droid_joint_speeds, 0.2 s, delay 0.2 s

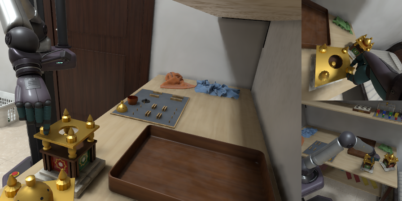R joints 27 50 28 84 -45 16 25, 692 -60 174, 1 1 -100, 100 0 1, 12, tips 15 29 124, 15 67 126, 7 45 70, -10 41 62, -22 40 56. Torso joints 735. Camera 1263 -112 472, -77 52 -37, 53 84 8

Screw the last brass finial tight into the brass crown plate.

[0.00, 0.00, 0.00, 0.00, 0.00, 0.00, 0.00, 0.92, -0.046, 0.032, 0.000, 0.045, -0.026, 0.000, 0.000, 0.000, 0.000, 0.000, 0.000, 0.000, 0.000, 0.000, 0.000, 0.000]
